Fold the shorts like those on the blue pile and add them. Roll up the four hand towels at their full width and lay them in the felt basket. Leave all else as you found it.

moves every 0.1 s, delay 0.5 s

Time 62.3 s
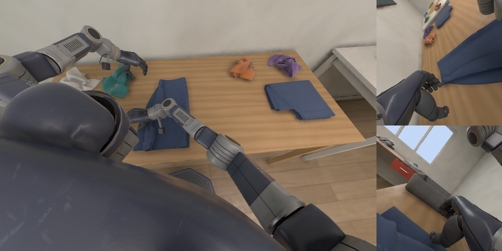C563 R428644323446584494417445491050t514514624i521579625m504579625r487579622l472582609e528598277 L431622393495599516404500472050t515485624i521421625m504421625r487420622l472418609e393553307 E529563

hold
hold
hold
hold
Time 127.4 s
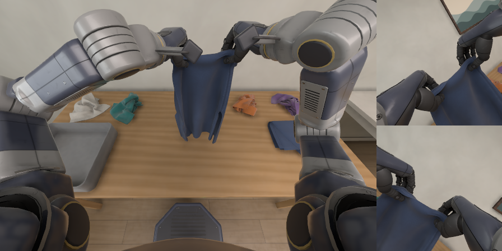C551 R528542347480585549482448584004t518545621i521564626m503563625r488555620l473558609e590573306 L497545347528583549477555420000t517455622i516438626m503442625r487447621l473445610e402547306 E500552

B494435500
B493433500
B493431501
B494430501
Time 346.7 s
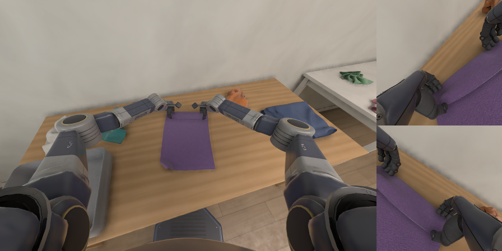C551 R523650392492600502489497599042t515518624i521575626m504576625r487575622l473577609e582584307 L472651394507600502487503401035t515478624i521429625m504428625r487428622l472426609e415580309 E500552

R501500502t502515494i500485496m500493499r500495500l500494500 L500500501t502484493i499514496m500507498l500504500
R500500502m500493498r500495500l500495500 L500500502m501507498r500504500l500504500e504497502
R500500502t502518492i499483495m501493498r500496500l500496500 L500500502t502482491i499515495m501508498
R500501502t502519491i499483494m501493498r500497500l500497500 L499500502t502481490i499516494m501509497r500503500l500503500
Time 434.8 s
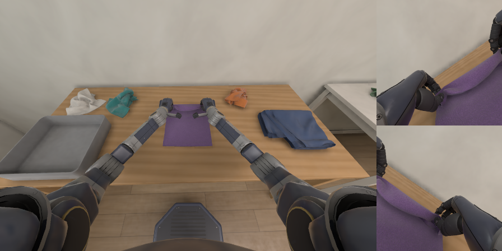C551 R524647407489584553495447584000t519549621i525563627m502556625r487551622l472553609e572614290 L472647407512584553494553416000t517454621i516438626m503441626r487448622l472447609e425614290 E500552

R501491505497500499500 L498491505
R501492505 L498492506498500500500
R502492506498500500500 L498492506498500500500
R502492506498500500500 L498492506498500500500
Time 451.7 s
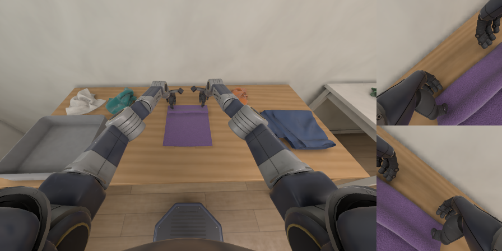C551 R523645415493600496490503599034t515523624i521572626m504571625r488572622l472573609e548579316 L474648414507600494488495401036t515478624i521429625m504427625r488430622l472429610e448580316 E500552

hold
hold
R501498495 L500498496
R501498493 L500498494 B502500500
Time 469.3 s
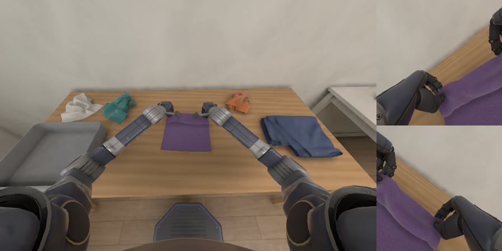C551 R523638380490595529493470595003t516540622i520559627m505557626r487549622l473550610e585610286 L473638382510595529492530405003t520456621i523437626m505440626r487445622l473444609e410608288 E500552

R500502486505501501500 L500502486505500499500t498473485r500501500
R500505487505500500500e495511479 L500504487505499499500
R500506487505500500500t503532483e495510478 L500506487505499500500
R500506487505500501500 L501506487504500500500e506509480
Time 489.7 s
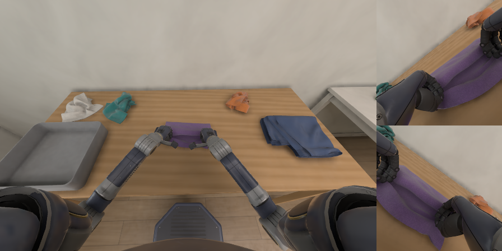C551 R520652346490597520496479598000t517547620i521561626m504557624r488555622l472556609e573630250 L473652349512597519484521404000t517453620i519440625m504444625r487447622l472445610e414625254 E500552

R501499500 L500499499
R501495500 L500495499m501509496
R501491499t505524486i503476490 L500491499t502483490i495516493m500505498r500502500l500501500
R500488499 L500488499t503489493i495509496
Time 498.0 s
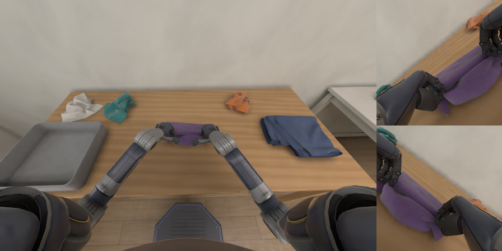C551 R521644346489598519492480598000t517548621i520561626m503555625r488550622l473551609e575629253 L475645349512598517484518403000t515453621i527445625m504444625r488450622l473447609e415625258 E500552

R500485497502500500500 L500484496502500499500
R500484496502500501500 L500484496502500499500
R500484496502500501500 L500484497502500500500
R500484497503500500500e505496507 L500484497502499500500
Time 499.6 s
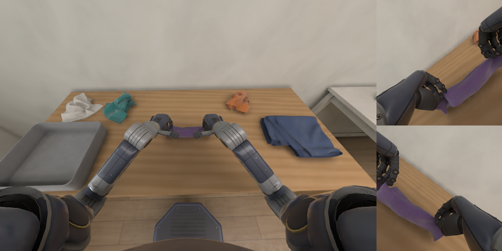C551 R521624345488596524489474596000t517548621i520561626m503555625r488550622l473551609e581624264 L474624345512596524488525404000t516453622i529446625m504444625r488451622l472449609e414623264 E500552

R500476494506501501500 L500476495506499499500e497497504
R500471493507500501500 L500471494507499499500e496495507
R501471494507500501500 L500471494507500499500e496495509
R501472495507501501500 L500472494507499499500e497496510
R500472495507501501500 L500472494507499499500
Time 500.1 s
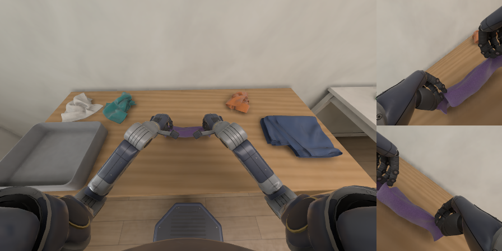C551 R521624345488596525489474596000t517548621i520561626m503555625r488550622l473551609e581624265 L474624345512596524488526404000t516453622i529446625m504444625r488451622l472449609e414623264 E500552

R500471494506500501500 L500472494506500499500
R500471493505500501500 L500472493505500500500
R500472492505501500500e504488520 L500471493505499500500
R500472492505501500500e504486521 L500471493505499499500
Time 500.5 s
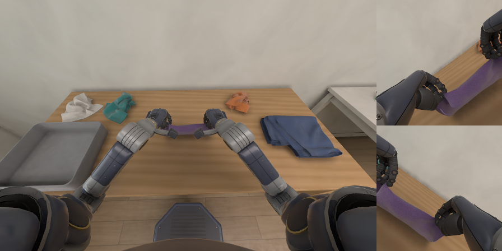C551 R521611343487593535490464593000t517549621i520561626m503555625r488550622l473551609e581623267 L474611343513593535490536407000t516453622i529446625m504444626r488451622l472449609e412621267 E500552

R500472493505500501500e502487522 L500472493505500499500
R500472493505500501500e501486522 L500472492505500499500
R500471493505501501500 L501472492505500499500
R500471492505501501500 L501472492505500499500
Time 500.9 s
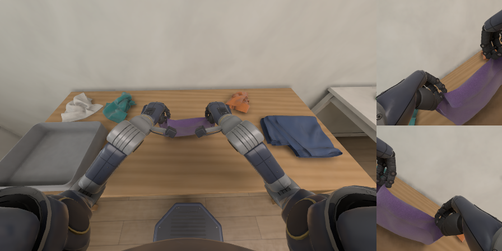C551 R521599341486589543492456589000t517549621i520561626m503555625r488550622l473551609e582620273 L474599341514589543491544411000t516453622i530446625m504444626r488451622l472449609e412619272 E500552

R500473492505500500500 L500473492505499500500
R500474492504500500500 L500474492504499500500e500479524
R500475491503500501500 L500474492503500500500e500478524
R500474491503500501500 L500474491504500500500e503478522
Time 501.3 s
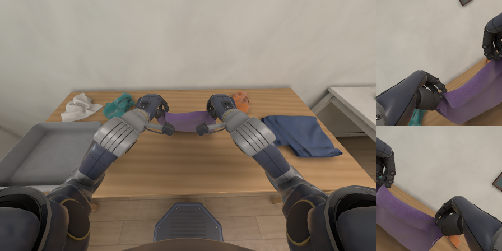C551 R521586338486585550493449586000t517549621i520561626m503555625r488550622l473551609e583614282 L474586338515586550492551414000t516453622i530446625m504444626r488451622l472449609e411613281 E500552

R500474491504500500500 L500475491504500499500e504478521
R500474491504501500500 L500475491503500499500e505476521
R500475492503501500500 L500474491503500500500e507475520
R499474492503500500500e496470518 L500473492503499500500e507473519
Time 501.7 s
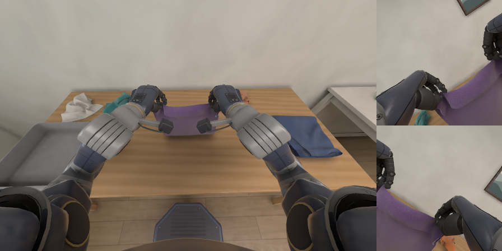C551 R521575335485582555494443582000t517549621i520561626m503555625r488550622l473551609e582607293 L474575336515582555493556418000t516453622i530446625m504444626r488451622l472449609e411606291 E500552

R500472490503500501500e516449517 L500473490503499500500e503466518
R500471488e531430511 L501472488502500500500e489451515
R501472487e529429503 L501471487e478439507
R500474487501500500500e520442498 L500473487501500500500e477444500
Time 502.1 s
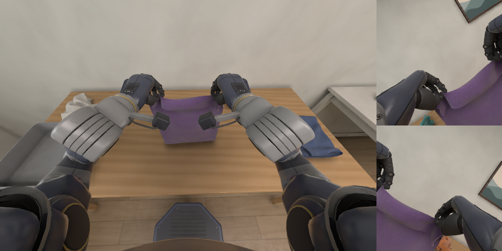C551 R521563332485579560495439579000t517549621i520561626m503555625r488550622l473551609e579596303 L474563332516579559494561421000t516453622i530446625m504444626r488451622l472449609e413595301 E500552

R500483491e510468497 L499484491e489468497
Re504491498 Le497492498
hold
R500500500
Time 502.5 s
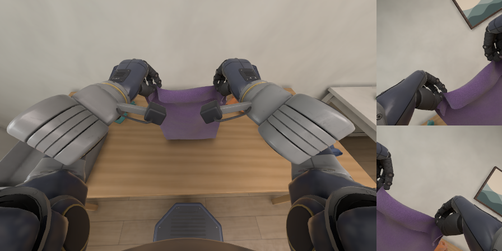C551 R521551328485577562495436577000t517549621i520561627m503555625r488550622l473551609e584574310 L474551328516577562494564423000t516453622i530446625m504444626r488451622l473449609e413579309 E500552

hold
hold
hold
R500499498 L500498498
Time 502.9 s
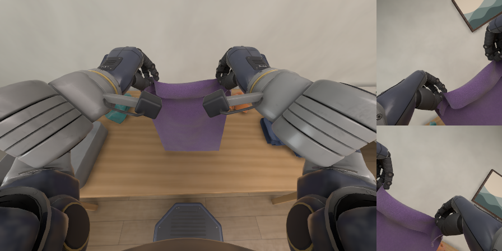C551 R521545326485576563495436577000t517549621i520561627m503555625r488550622l473551609e589558309 L474545326516576563494564423000t516453622i530446625m504444626r488451622l473449609e408562309 E500552

hold
hold
hold
hold
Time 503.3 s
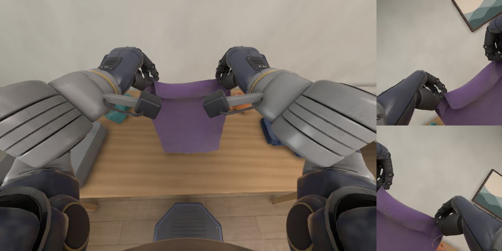C551 R521546326485576563495436577000t517549621i520561627m503555625r488550622l473551609e589558309 L474546326516576563494564423000t516453622i530446625m504444626r488451622l473449609e408563309 E500552

hold
hold
hold
hold
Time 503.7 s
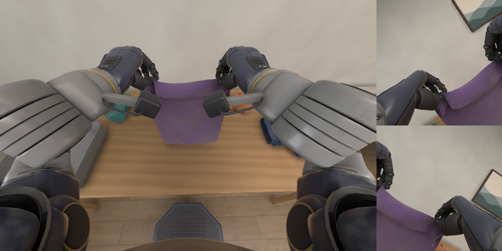C551 R521546326485576563495436577000t517549621i520561627m503555625r488550622l473551609e589558309 L474545326516576563494564423000t516453622i530446625m504444626r488451622l473449609e408562309 E500552

hold
hold
hold
hold
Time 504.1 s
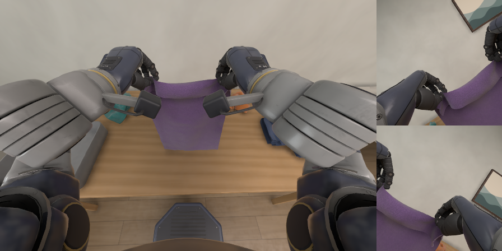C551 R521545326485576563495436577000t517549621i520561627m503555625r488550622l473551609e589558309 L474545326516576563494564423000t516453622i530446625m504444626r488451622l473449609e408562309 E500552

hold
hold
hold
hold
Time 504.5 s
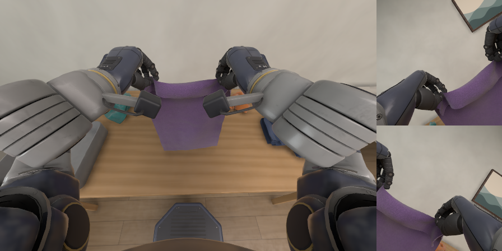C551 R521545326485576563495436577000t517549621i520561627m503555625r488550622l473551609e589558309 L474545326516576563494564423000t516453622i530446625m504444626r488451622l473449609e408562309 E500552

hold
hold
hold
hold
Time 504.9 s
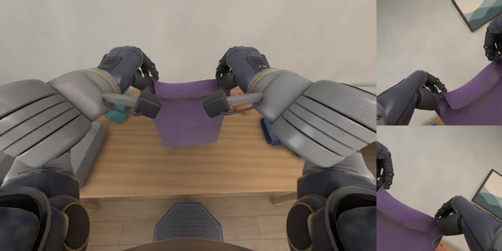C551 R521546326485576563495436577000t517549621i520561627m503555625r488550622l473551609e589558309 L474545326516576563494564423000t516453622i530446625m504444626r488451622l473449609e408562309 E500552

hold
hold
hold
hold
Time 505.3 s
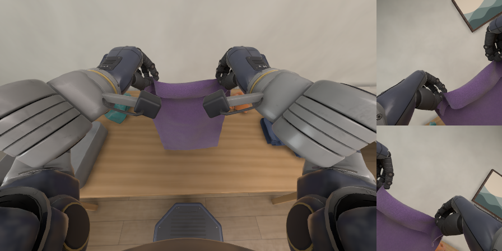C551 R521546326485576563495436577000t517549621i520561627m503555625r488550622l473551609e589558309 L474545326516576563494564423000t516453622i530446625m504444626r488451622l473449609e408562309 E500552

hold
hold
hold
hold
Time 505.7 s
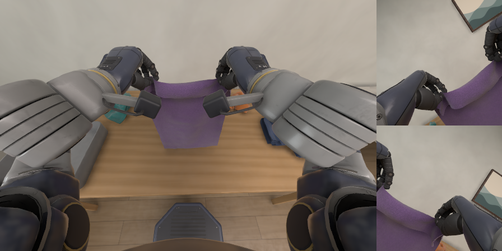C551 R521546326485576563495436577000t517549621i520561627m503555625r488550622l473551609e589558309 L474545326516576563494564423000t516453622i530446625m504444626r488451622l473449609e408562309 E500552

hold
hold
hold
hold
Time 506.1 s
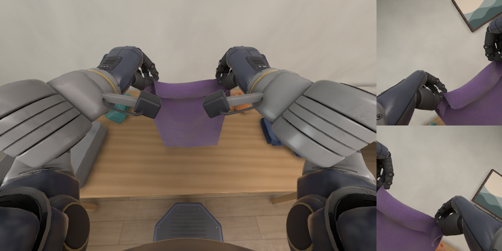C551 R521546326485576563495436577000t517549621i520561627m503555625r488550622l473551609e589558309 L474545326516576563494564423000t516453622i530446625m504444626r488451622l473449609e408562309 E500552

hold
hold
hold
hold
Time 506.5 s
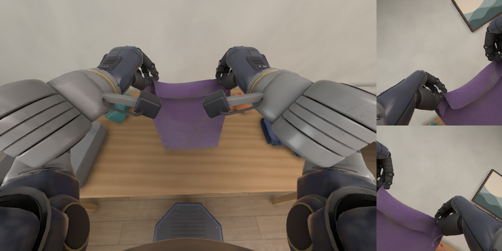C551 R521546326485576563495436577000t517549621i520561627m503555625r488550622l473551609e589558309 L474545326516576563494564423000t516453622i530446625m504444626r488451622l473449609e408562309 E500552

hold
hold
hold
hold
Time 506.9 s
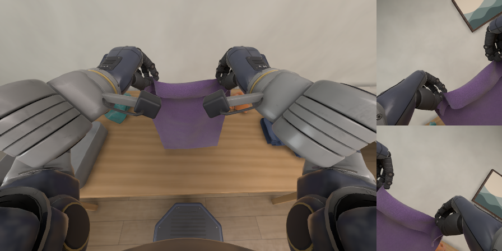C551 R521546326485576563495436577000t517549621i520561627m503555625r488550622l473551609e589558309 L474545326516576563494564423000t516453622i530446625m504444626r488451622l473449609e408562309 E500552

hold
R500510499499500500500e510502494 L501511499499500500500e490502493
R500521502498500499500e519504488 L501522502498500500500e479504485
R500521512498500499500e526504482 L500521512498500500500e474506480
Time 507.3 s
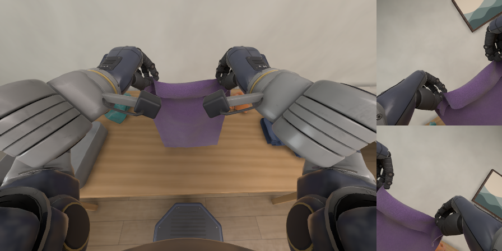C551 R521546326485576563495436577000t517549621i520561627m503555625r488550622l473551609e589558309 L474545326516576563494564423000t516453622i530446625m504444626r488451622l473449609e408562309 E500552

R500516522498500500500e524507482 L499516522498500500500e477512481
R501513523e516513487 L499513523e484515485
R501512520499500500500e511515491 L500511520499500500500
R500511518499500500500 L500511518499500500500
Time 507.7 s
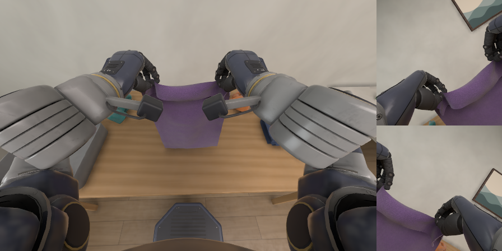C551 R521549326485577562495437577000t517549621i520561627m503555625r488550622l473551609e591558308 L474549326516577562494563423000t516453622i530446625m504444626r488451622l473449609e406563308 E500552

R500511518499500500500 L500511518499501500500
R500514520499499500500 L500514520499501500500
R500518523498499500500e502524493 L500518523498500500500e501523494
R500520525498500500500e500524494 L500521525498500500500e502524494
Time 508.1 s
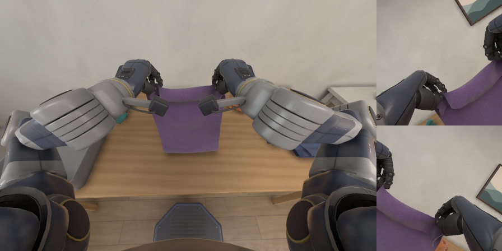C551 R521556335485579560495439579000t517549621i520561627m503555625r488550622l473551609e600561302 L474556335516579560494561421000t516453622i530446625m504444626r488451622l473449609e397567301 E500552

R500521525498500500500 L500521525498500500500
R501522524 L499522524498500500500
R500524524499500500500 L500523524
R500524525498500500500 L500524525499500500500
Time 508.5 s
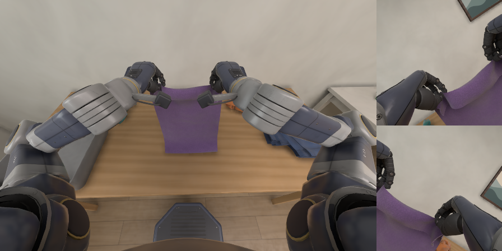C551 R521562344485580558494441580000t517549621i520561627m503555625r488550622l473551609e602568299 L474562344516580558493559420000t516453622i530446625m504444626r488451622l473449609e395573298 E500552

R500524525e499511496 L500525525498500501500e502511495
R500524525499500500500e499509497 L500525525e502509496
R501525525498500500500 L500524525499500500500e504510498
R500525525 L500524525498501500500e505509500
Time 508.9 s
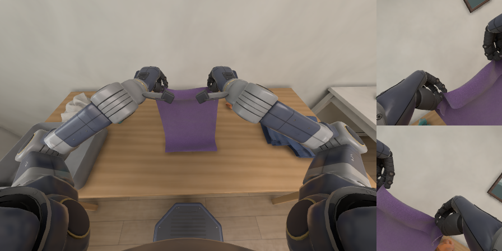C551 R521572355485582555494444582000t517549621i520561627m503555625r488550622l473551609e602577296 L474572355515582555493556417000t516453622i530446625m504444626r488451622l473449609e396582295 E500552

R500524525499500500500 L500524525e507507501
R500524525498500500500 L500524525499500500500e507507502
R500524525 L500524525499500500500e508506503
R500524525499500500500 L500524525498500500500e508505504
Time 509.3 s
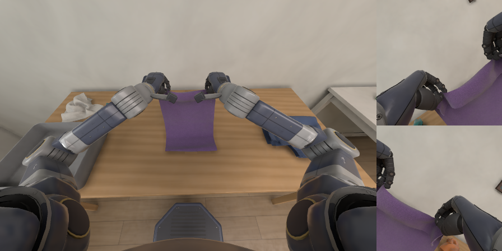C551 R521584367486584553493446584000t517549621i520561627m503555625r488550622l473551609e601582295 L474584367515584553493554416000t516453622i530446625m504444626r488451622l473449609e397588293 E500552

R500522523499499500500 L500522523e508504505
R500513513 L500514513
R500503503500500500500
L500498498
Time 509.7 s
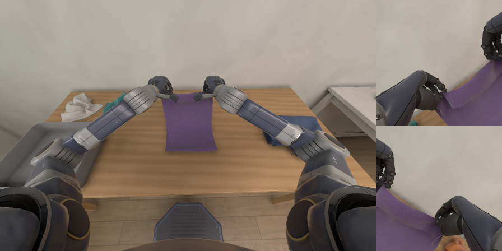C551 R521595379486585550493449586000t517549621i520561626m503555625r488550622l473551609e599586295 L474595379515585550492551415000t516453622i530446625m504444626r488451622l473449609e399591293 E500552

hold
hold
hold
R500500500 L500500500
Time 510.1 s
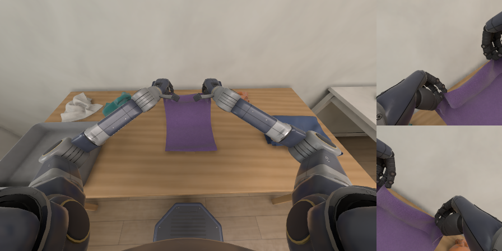C551 R521603386485586549492450586000t517549621i520561626m503555625r488550622l473551609e596588296 L475603387515586548492550414000t516453622i530446625m504444626r488451622l473449609e402593294 E500552

R500500500 L500500501
L500499500
hold
hold
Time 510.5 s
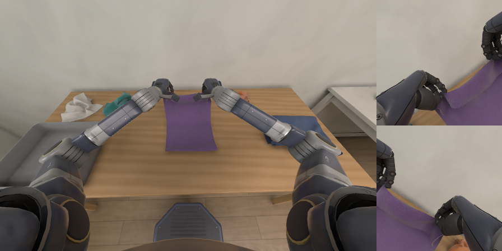C551 R521603387486586549493450586000t517549621i520561627m503555625r488550622l473551609e596588297 L475603387515586549492550414000t516453622i530446625m504444626r488451622l473449609e403593294 E500552

hold
L500499498
R501499497 L501499496 B502500500
R501499494 L501500493 B505501500
R501500491 L501500492 B508501500
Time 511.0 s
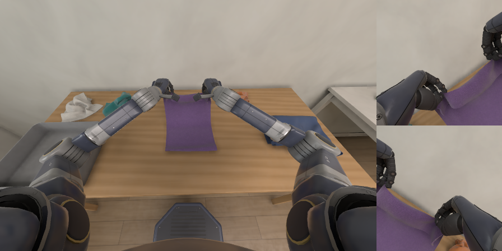C551 R521603387486586549493450586000t517549621i520561626m503555625r488550622l473551609e596588297 L475603387515586549492550414000t516453622i530446625m504444626r488451622l473449609e403593294 E500552

R501500490 L500500491 B510501500
R501500488 L501500488 B512501500
R502499486 L502499485 B513502500
R502499485 L502499484 B514502500
R501499485 L501499485e497501496 B515502500
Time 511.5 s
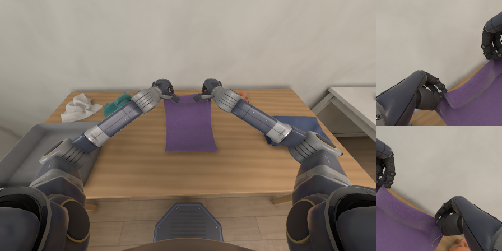C551 R521603386486586549493450586000t517549621i520561626m503555625r488550622l473551609e596589297 L475603386515586549492550414000t516453622i530446625m504444626r488451622l473449609e402594294 E500552

R501500485 L501499486 B515502500
R501500486e505499495 L502500486499500500500 B513502500
R502499487e504499496 L502500487 B512502500
R502498488e503501496 L501499488 B511501500
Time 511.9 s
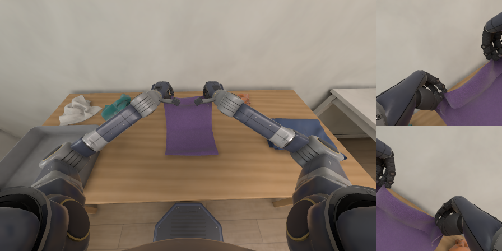C551 R522603380485586549493450586000t517549621i520561627m503555625r488550622l473551609e598590293 L475603380515586549492550414000t516453622i530446625m504444626r488451622l473449609e402596291 E500552

R501499490 L501499490 B509501500
R501500493 L501499493 B506501500
hold
L500499497
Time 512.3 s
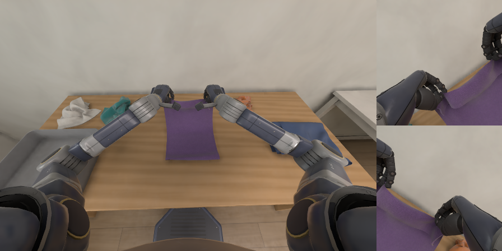C551 R523603374486586549493450586000t517549621i520561627m503555625r488550622l473551609e600592289 L476603374515586548492550414000t516453622i530446625m504444626r488451622l473449609e401597289 E500552

hold
hold
hold
hold
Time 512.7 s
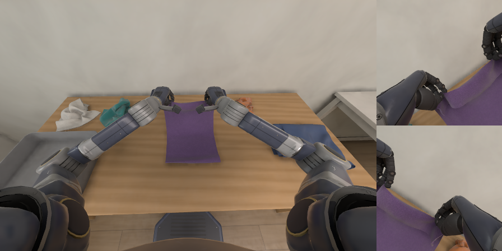C551 R523603371486586549493450586000t517549621i520561627m503555625r488550622l473551609e601593288 L476603371515586548492550414000t516453622i530446625m504444626r488451622l473449609e400598288 E500552

hold
hold
R502506507 L502505508
R503513516 L503511519
